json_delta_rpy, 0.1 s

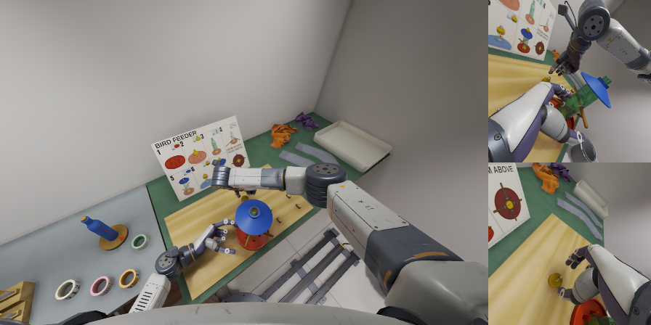R 544 -10 86, 0 0 -100, 51 -86 0, 49, tips 15 15 124, 23 79 125, 6 78 125, -10 40 66, -21 39 59. L 336 36 113, -8 -99 -10, -100 8 1, 78, tips 16 0 125, 24 -93 125, 7 -93 125, -10 -40 66, -22 -39 59. Base. Head -1 47. Camera 130 -1 732, 68 -1 -73, -1 -100 0

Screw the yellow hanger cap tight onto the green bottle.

{"right": {"position": {"x": 0.7, "y": -0.1, "z": -9.7}}}
